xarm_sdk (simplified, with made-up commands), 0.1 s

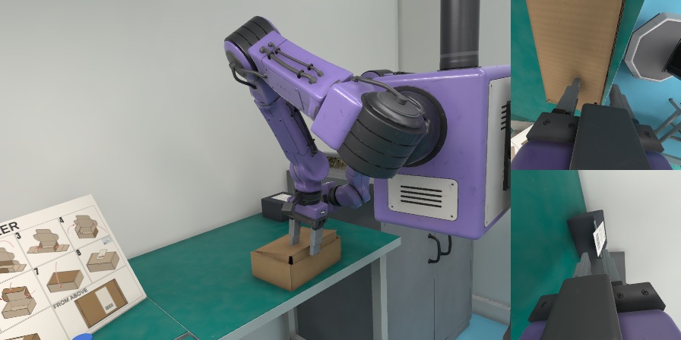R 645 -304 88, 96 -9 -26, 26 -2 97, 25. L 405 23 94, 16 -1 -99, -99 4 -16, 57. Base. Camera -206 752 504, 71 -67 -21, -70 -71 -9
right.set_servo_cartesian([645.1, -303.7, 88.2, 104.9, 0.1, 84.6])
right.set_gripper_position(223)
left.set_servo_cartesian([405.0, 23.5, 94.0, -170.9, -0.2, -92.4])
left.set_gripper_position(513)
base.move(0.0, 0.0, 0.0)

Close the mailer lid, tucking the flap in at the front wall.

right.set_servo_cartesian([645.3, -303.4, 87.5, 105.0, 0.1, 84.6])
left.set_servo_cartesian([401.9, 24.3, 81.3, -174.5, -0.1, -92.7])
left.set_gripper_position(510)
